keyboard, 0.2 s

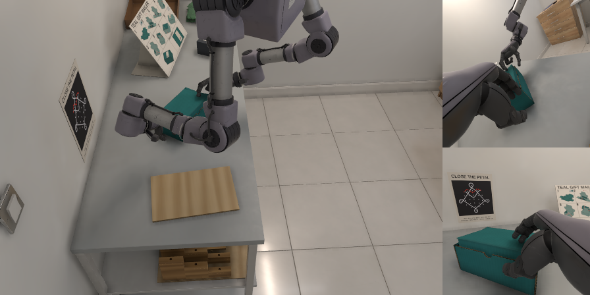R -78 1002 1244, -58 69 -44, -80 -37 48, 52, tips 15 13 125, 24 80 126, 5 80 125, -11 40 66, -27 38 59. L -211 971 1010, 14 96 24, -50 28 -82, 32, tips 15 -23 124, 23 -70 125, 5 -70 125, -11 -40 66, -27 -38 59. Base. Camera 1110, -1 72 69, 100 2 0

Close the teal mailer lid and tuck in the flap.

R> d1 f1 l1 x1
